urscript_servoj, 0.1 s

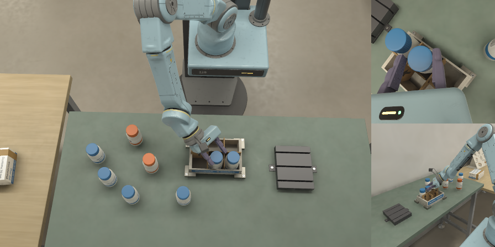R joints 44 41 36 117 82 31 23, 603 -15 101, 58 59 -56, 71 -70 0, 48. Torso joints 510. Camera 941 -65 1194, -39 -3 -92, -4 100 -2
servoj([0.7602, 0.7166, 0.6326, 2.0473, 1.4357, 0.5329, 0.4048])
rq_move(85)
set_torso([0.510])

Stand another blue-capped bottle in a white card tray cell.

servoj([0.7562, 0.6730, 0.6208, 2.0249, 1.3419, 0.5592, 0.5183])
